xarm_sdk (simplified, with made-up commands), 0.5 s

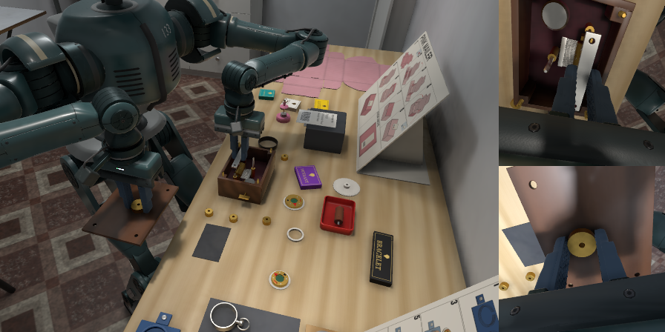R 319 -215 133, 0 -1 -100, -92 -40 0, 29. L 327 81 87, 0 0 -100, -92 -39 0, 13. Base. Camera 804 -472 646, -48 60 -63, 77 64 2
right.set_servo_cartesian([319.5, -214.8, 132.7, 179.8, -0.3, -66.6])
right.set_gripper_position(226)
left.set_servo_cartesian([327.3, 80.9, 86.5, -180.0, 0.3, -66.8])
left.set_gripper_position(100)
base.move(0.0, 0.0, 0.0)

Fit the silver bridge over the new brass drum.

right.set_servo_cartesian([319.4, -214.8, 133.1, 179.8, -0.3, -66.6])
right.set_gripper_position(1)
left.set_servo_cartesian([328.2, 80.9, 77.6, -179.9, 0.2, -66.7])
left.set_gripper_position(0)
base.move(-0.1, 0.0, 0.0)
